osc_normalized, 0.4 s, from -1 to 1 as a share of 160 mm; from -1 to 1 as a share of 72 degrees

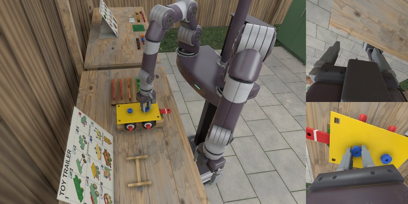R 367 -62 889, 1 0 -100, 98 21 1, 28. L 318 412 981, 0 0 -100, 1 -100 0, 94. Base. Camera 673 668 1693, -31 -65 -69, -91 41 3

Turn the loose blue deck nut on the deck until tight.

[0.000, 0.006, 0.000, 0.003, 0.003, -0.001, 0.03, 0.000, 0.000, 0.000, 0.000, 0.000, 0.000, -1.00, 0.000, 0.000, 0.000]
